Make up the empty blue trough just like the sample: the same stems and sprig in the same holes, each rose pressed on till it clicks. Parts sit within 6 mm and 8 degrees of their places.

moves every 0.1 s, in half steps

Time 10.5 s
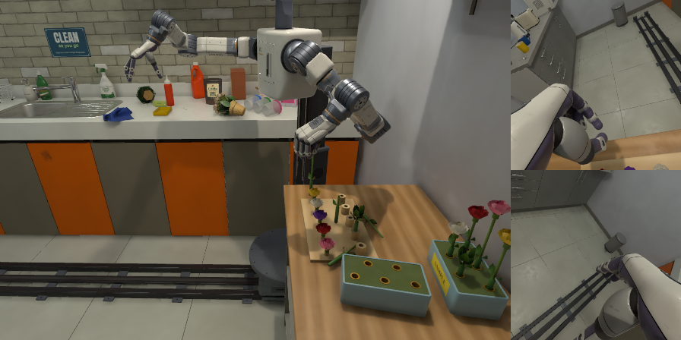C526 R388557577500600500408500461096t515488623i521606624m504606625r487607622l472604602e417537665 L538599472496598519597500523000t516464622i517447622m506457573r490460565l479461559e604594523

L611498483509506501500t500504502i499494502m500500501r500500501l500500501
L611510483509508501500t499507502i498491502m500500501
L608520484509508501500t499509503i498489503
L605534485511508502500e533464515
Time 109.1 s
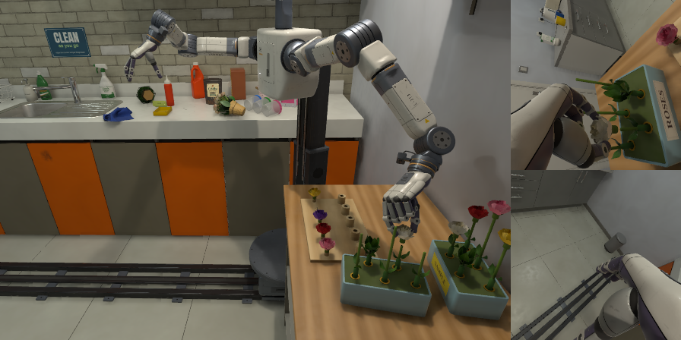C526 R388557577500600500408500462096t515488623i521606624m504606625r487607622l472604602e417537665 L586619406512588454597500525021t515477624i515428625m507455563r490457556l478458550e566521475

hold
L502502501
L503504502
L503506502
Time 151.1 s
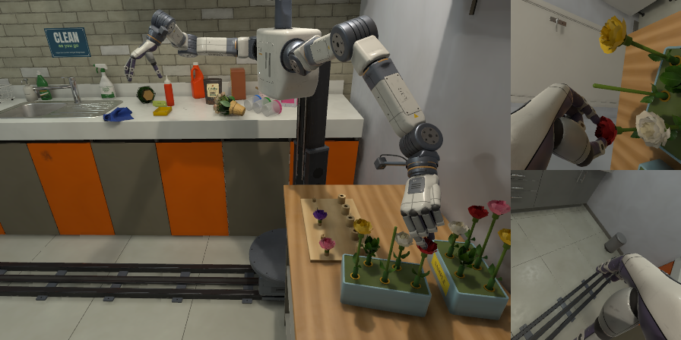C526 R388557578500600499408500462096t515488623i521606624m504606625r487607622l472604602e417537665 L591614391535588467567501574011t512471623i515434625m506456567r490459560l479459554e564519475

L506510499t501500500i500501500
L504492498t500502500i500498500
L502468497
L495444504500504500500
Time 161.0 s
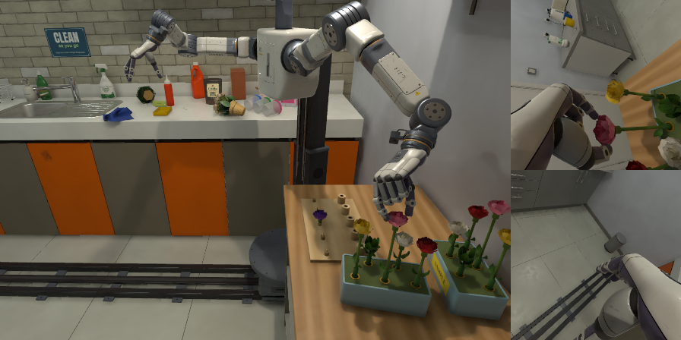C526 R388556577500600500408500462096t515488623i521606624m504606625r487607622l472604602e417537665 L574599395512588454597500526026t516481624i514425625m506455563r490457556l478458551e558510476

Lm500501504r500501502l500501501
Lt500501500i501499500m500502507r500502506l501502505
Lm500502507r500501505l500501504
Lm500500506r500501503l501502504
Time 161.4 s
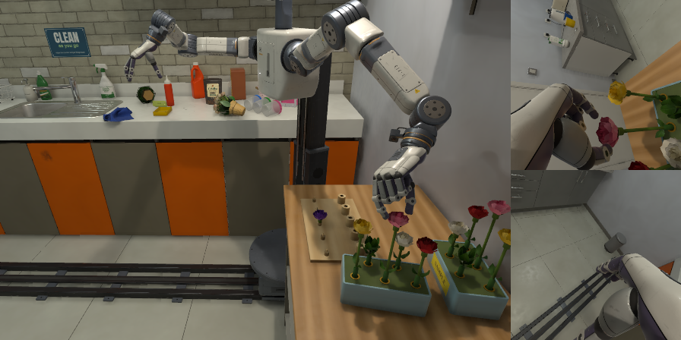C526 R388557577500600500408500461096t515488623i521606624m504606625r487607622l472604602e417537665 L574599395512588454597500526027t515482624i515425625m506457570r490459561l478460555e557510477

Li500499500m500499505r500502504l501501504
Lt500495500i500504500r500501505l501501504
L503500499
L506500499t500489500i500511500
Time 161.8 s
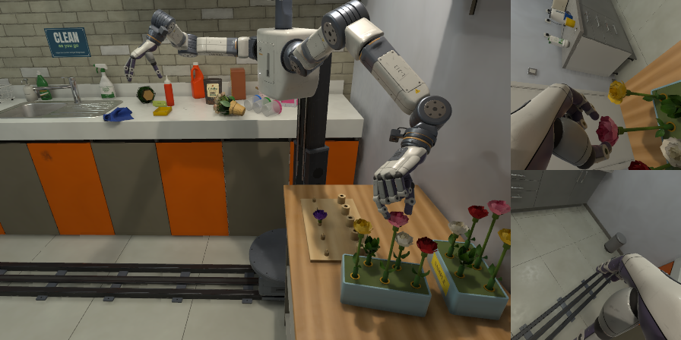C526 R388557577500600500408500462096t515488623i521606624m504606625r487607622l472604602e417537665 L574599395512588454597500526021t516478624i515428625m506456574r490460565l479461559e557510477

Lt499490500i500511500
Lt500498500i500503500
Lt501495498i501505498m500500498r500500498l500499499
L500506500m500500497r500500497l500500498
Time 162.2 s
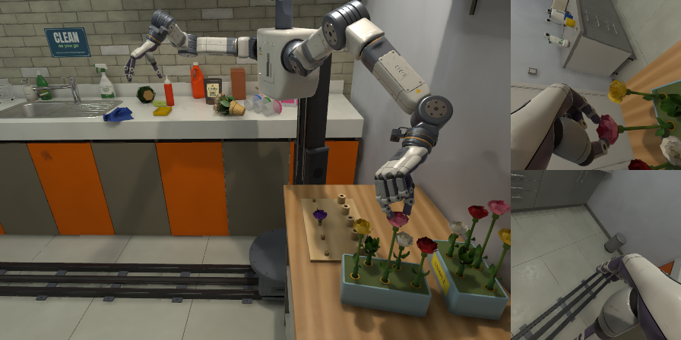C526 R388556577500600500408500462096t515488623i521606624m504606625r487607622l472604602e417537665 L575598395512588454597500526012t515472624i516435625m507456573r490460565l479461559e558510477

L500512500t501493499i501506499m500500497l501500497
L503520499m500500497r500500497l501500497
L504526501m500500497
L504530501m500500497r500499498
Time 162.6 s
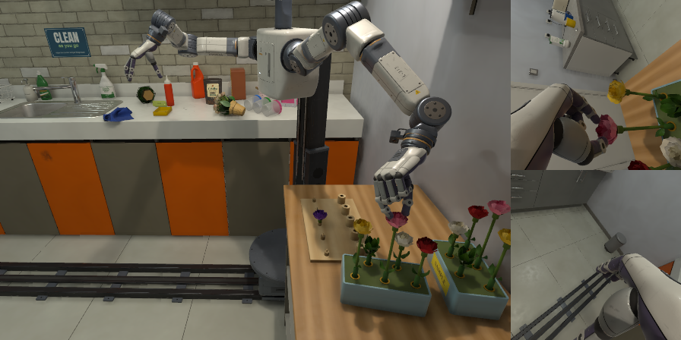C526 R388557578500600500408500462096t515488623i521606624m504606625r487607622l472604602e417536665 L574599395512588453597500526011t513471624i515434625m507456569r490460561l479461555e558511476

L506532499t503496499l500499499
L507532497
L507532497
hold
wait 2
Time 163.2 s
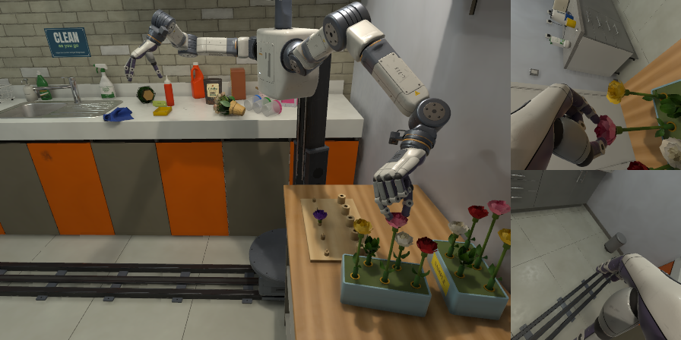C526 R388557578500600499408500462096t515488623i521606624m504606625r487607622l472604602e417537665 L574600395512587453597501525011t512471623i515434625m507456568r490459560l479460555e559511476

L507516497t502497500i501504499
L506502499t500499500i500501500
L502482497t500501500i500499500
L500462500e481478506
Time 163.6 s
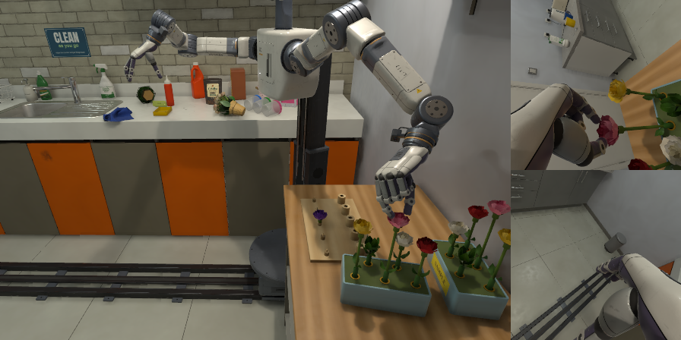C526 R388557576500600500408500461096t515488623i521606624m504606625r487607622l472604602e417537665 L575597395512588454597500526012t512471623i515434625m507456568r490459560l479460555e558510477

L495446518i500498500m500500501r500500501l500500501
L490444544t501507500i500493500m500500502r500500502l500500502
L486454570t502519501i500482500m500499503r500501503
L485470586t502518501m499499503r500501503l500500502e466432535
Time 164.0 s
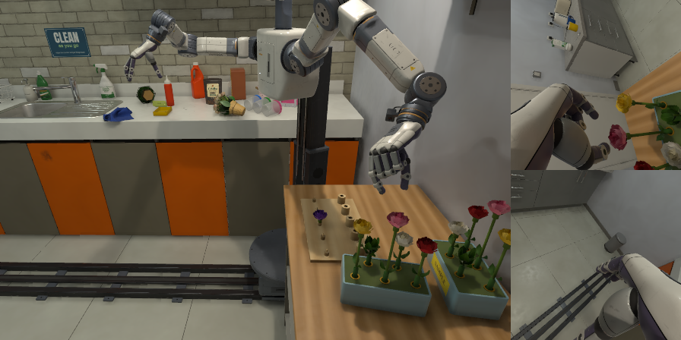C526 R388556577500600500408500462096t515488623i521606624m504606625r487607622l472604602e417537665 L573587406512588454597500526030t513484624i515421625m507456570r491460563l479460556e553498481

L485478586i500489500m500501504
L485480579t501505500m500501504r500500502l500500502
L488484560
L492488540
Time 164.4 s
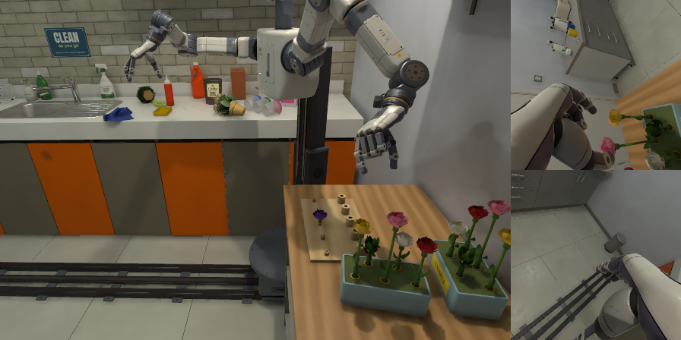C526 R388556577500600500408500461096t515488623i521606624m504606625r487607622l472604602e417537665 L570583420512588454597500526041t515492624i515415625m506456574r491460565l478460558e547487489

L496494519l500501501
L498500506r500500501
hold
hold
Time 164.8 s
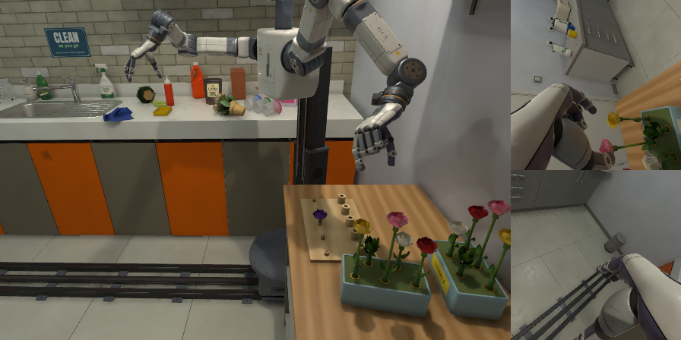C526 R388556577500600500408500461096t515488623i521606624m504606625r487607622l472604602e417537665 L570582422512588454597500526042t515492624i515415625m506456574r491460566l478461559e547485490

hold
hold
hold
hold
hold
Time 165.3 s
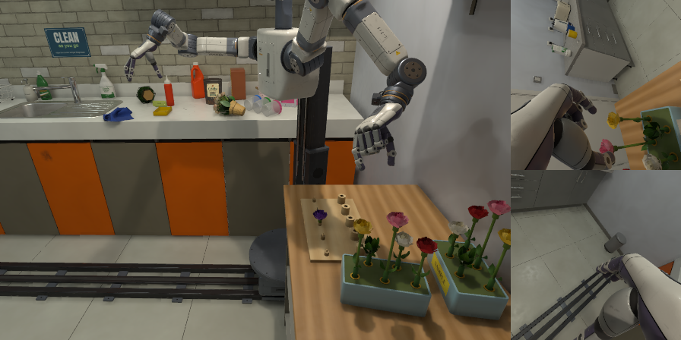C526 R388556577500600500408500462096t515488623i521606624m504606625r487607622l472604602e417537665 L570582422512588454597500526042t515492624i515415625m506456574r491460566l478461559e547485490

hold
hold
hold
hold
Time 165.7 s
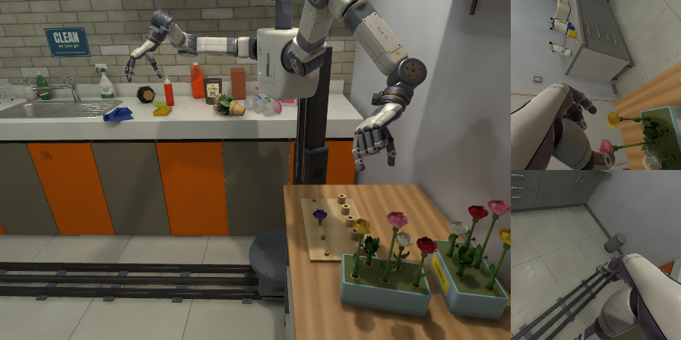C526 R388556577500600500408500462096t515488623i521606624m504606625r487607622l472604602e417537665 L570582422512588454597500526042t515492624i515415625m506456574r491460566l478461559e547485490

hold
hold
hold
hold
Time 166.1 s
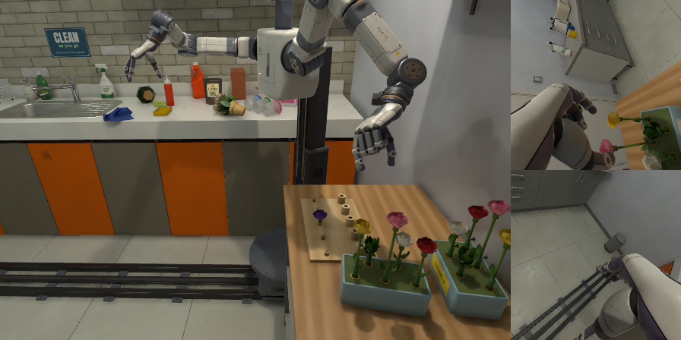C526 R388556577500600500408500462096t515488623i521606624m504606625r487607622l472604602e417537665 L570582422512588454597500526042t515492624i515415625m506456574r491460566l478461559e547485490

done
